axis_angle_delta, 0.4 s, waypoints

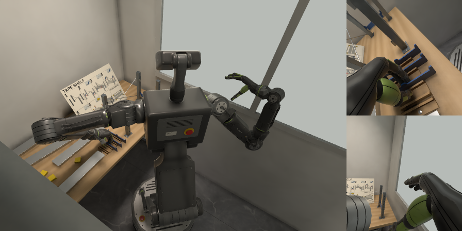R 118 -318 1246, 41 65 -64, 81 7 58, 96, tips 15 -12 123, 21 106 124, 4 106 125, -13 107 122, -28 104 102. L 202 355 814, 0 -1 -100, -71 70 -1, 11, tips 15 -34 125, 24 -60 126, 7 -60 126, -10 -40 66, -21 -39 59. Base. Camera -661 221 1863, 69 -22 -69, -23 -97 8

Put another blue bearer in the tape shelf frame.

right position: 0.0 0.0 0.0; rotation: 0.92 0.39 0.04 0.1; thumb: 0.0 0.0 0.0; index: 0.0 0.0 0.0
left position: 0.0 0.0 0.0; gripper: 0.0; thumb: 0.0 -0.8 0.0; index: 0.0 0.9 0.0; middle: 0.0 0.9 0.0; ring: 0.0 0.0 0.0; little: 0.0 0.0 0.0
